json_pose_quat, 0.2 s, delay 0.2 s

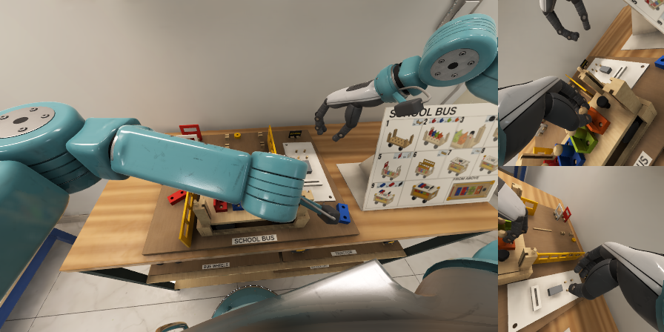R 418 -314 214, 1 -1 -100, 90 44 0, 23, tips 15 28 125, 24 66 125, 6 66 125. L 349 -142 135, 9 0 -100, -88 47 -8, 6, tips 15 -35 124, 24 -57 125, 6 -55 125. Base. Head -16 50. Camera 151 -22 484, 62 -18 -77, -28 -96 0
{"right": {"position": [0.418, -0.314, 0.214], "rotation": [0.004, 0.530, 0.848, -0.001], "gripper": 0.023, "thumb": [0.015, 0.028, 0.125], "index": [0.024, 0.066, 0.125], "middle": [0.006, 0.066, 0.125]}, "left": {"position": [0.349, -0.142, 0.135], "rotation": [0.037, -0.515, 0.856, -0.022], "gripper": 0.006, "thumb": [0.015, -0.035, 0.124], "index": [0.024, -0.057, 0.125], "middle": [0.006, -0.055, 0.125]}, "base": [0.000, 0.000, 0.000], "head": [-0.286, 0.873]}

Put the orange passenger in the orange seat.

{"right": {"gripper": 0.024, "middle": [0.006, 0.067, 0.125]}, "left": {"rotation": [0.036, -0.515, 0.856, -0.021], "gripper": 0.004, "thumb": [0.016, -0.035, 0.124], "index": [0.024, -0.058, 0.126], "middle": [0.006, -0.054, 0.125]}, "head": [-0.283, 0.872]}
